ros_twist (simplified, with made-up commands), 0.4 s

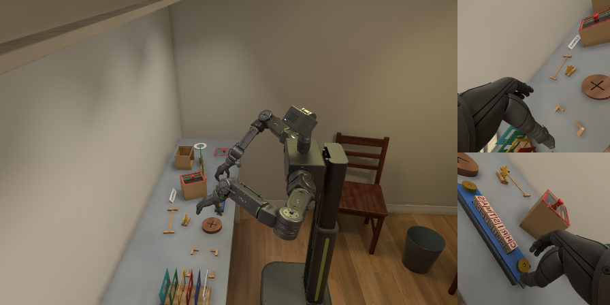R 489 -258 924, 0 0 -100, 95 32 0, 41, tips 13 13 104, 20 66 105, 6 66 105, -8 34 56, -18 33 50. L 482 291 1128, 0 0 -100, -98 20 0, 81, tips 13 10 103, 18 -89 104, 3 -90 105, -11 -90 102, -24 -88 86. Base. Camera 278 1374 2079, 9 -86 -50, -100 -9 -2

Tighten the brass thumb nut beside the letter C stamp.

right_twist: {linear: {x: -0.002, y: 0.000, z: -0.027}, angular: {x: 0.00, y: 0.00, z: 0.00}}
right_gripper: {position: 0.031}
right_thumb: {thumb_x: 0.000, thumb_y: 0.016, thumb_z: -0.001}
right_index: {index_x: 0.000, index_y: -0.011, index_z: -0.001}
right_middle: {middle_x: 0.001, middle_y: -0.010, middle_z: -0.001}
right_ring: {ring_x: 0.000, ring_y: 0.000, ring_z: 0.000}
right_little: {little_x: 0.000, little_y: 0.000, little_z: 0.000}
left_twist: {linear: {x: 0.000, y: 0.000, z: 0.000}, angular: {x: 0.00, y: 0.00, z: 0.00}}
left_gripper: {position: 0.081}
left_thumb: {thumb_x: 0.000, thumb_y: 0.000, thumb_z: 0.000}
left_index: {index_x: 0.000, index_y: 0.000, index_z: 0.000}
left_middle: {middle_x: 0.000, middle_y: 0.000, middle_z: 0.000}
left_ring: {ring_x: 0.000, ring_y: 0.000, ring_z: 0.000}
left_little: {little_x: 0.000, little_y: 0.000, little_z: 0.000}
cmd_vel: {linear: {x: 0.000, y: 0.000}, angular: {z: 0.000}}
